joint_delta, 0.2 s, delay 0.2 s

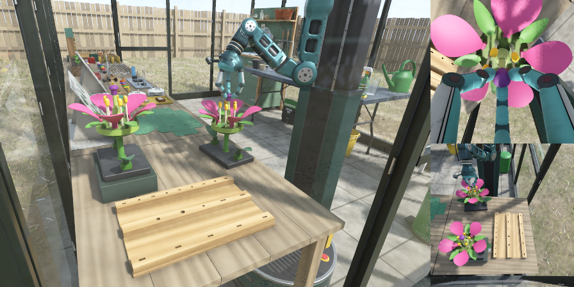R joints 44 -6 136 27 -99 148, 310 -149 266, -1 1 -100, -100 -1 1, 20, tips 0 -20 152, 16 9 151, -15 8 152. Torso joints 825. Base. Camera 933 642 509, -53 -74 -41, -82 57 4

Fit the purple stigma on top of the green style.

R499501498500501500483t500499500i499500500m501500500
